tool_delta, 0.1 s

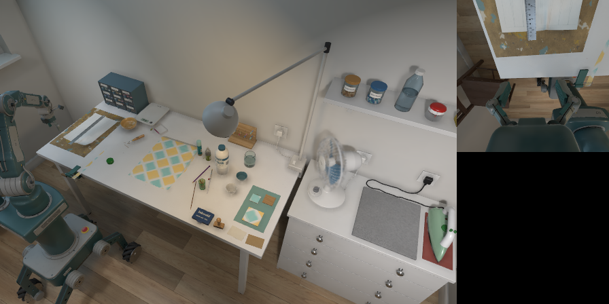R -1058 1234 1398, 0 100 0, 90 0 -44, 70. Base. Camera 1404, 0 72 70, 100 0 0

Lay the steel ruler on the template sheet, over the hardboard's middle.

R496499492500500500500 B500500500
